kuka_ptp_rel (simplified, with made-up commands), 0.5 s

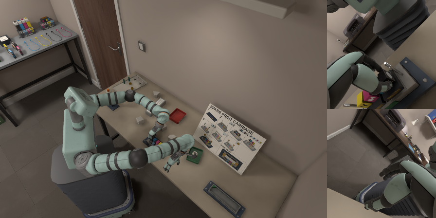R joints 120 50 -127 61 -98 140 -53, 522 -310 180, 0 1 -100, -96 -30 0, 63, tips 13 2 105, 18 77 106, 3 77 105. L joints 92 27 -79 63 -85 106 48, 473 -4 69, -4 -2 -100, 86 50 -5, 11, tips 13 -24 104, 13 -56 105, 6 -37 53. Torso joints 224. Base. Camera 329 -839 1314, 18 65 -74, 96 -28 -1

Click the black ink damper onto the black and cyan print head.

R: PTP_REL {A1 -0.11, A2 -0.23, A3 -0.13, A4 -0.43, A5 -0.02, A6 0.15, A7 -0.35}
R: GRIP(63.0)
L: PTP_REL {A1 -0.86, A2 -0.57, A3 -0.38, A4 -0.70, A5 -0.22, A6 -0.67, A7 -0.46}
L: GRIP(0.0)
L: SET_thumb({thumb_x 2.8, thumb_y -24.3, thumb_z -15.1})
L: SET_index({index_x 4.0, index_y 24.9, index_z -16.4})
L: SET_middle({middle_x 0.0, middle_y -1.0, middle_z 0.2})
